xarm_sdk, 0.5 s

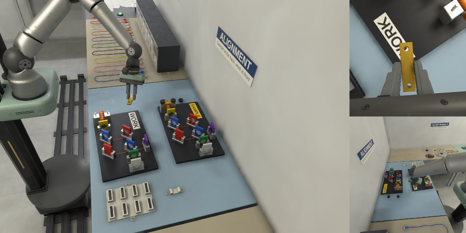R 498 -123 109, -15 -32 -94, -90 44 -1, 19. Base. Camera 394 -1095 869, 24 70 -67, 96 -27 7
arm.set_servo_cartesian([497.9, -122.6, 109.3, -179.7, -20.6, -116.3])
arm.set_gripper_position(149)
base.move(0.0, 0.0, 0.0)

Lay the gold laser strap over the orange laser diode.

arm.set_servo_cartesian([422.1, -147.6, 122.3, -179.8, -20.8, -152.7])
arm.set_gripper_position(0)
